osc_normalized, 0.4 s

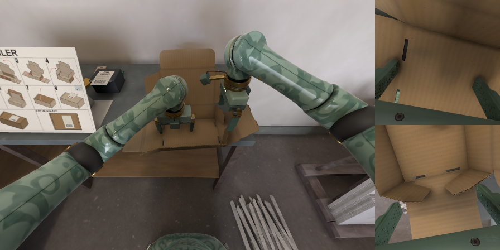R 519 -133 105, 1 0 -100, 100 9 1, 110. L 519 45 16, 12 1 -99, 9 -100 0, 110. Base. Head 0 52. Camera 184 0 466, 62 0 -78, 0 -100 0

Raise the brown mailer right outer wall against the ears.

[-0.001, -0.005, -0.082, 0.000, 0.000, 0.000, -1.00, 0.000, 0.000, 0.000, 0.000, 0.000, 0.000, -1.00, 0.000, 0.000, 0.000, 0.000, 0.000]
